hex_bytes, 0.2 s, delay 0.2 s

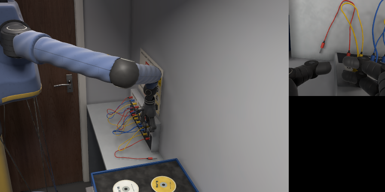R 78 951 1465, 3 100 7, -37 -6 93, 20, tips 0 -22 159, 15 20 160, -15 20 160. Base. Camera 1144, 3 45 89, 100 -6 0

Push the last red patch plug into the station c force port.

81B7649CF8238077E7DDD800800800800800800800800800800800800
